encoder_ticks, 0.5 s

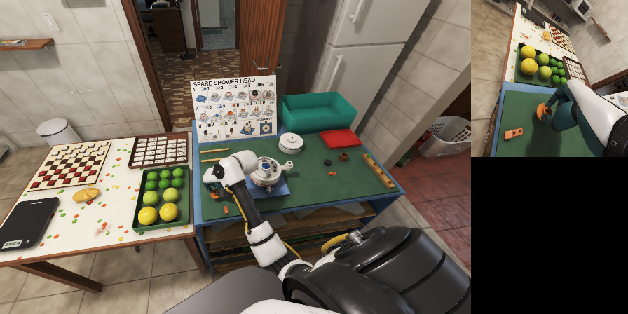R joints 9 2 107 24 -86 -35, 460 -171 61, 1 0 -100, 77 64 1, 5, tips 15 31 124, 16 58 125, 7 43 68, -10 40 61, -21 40 55. Torso joints 439. Base. Camera 61 -42 701, 59 -33 -73, -48 -87 0
2151,2069,3271,2326,1070,1651,5,15,31,124,16,58,125,7,43,68,-10,40,61,-21,40,55,439,0,0,2048

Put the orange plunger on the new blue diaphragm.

2187,2298,3379,2541,994,1796,0,16,38,122,17,52,123,7,44,64,-10,42,57,-21,41,53,439,0,0,2048
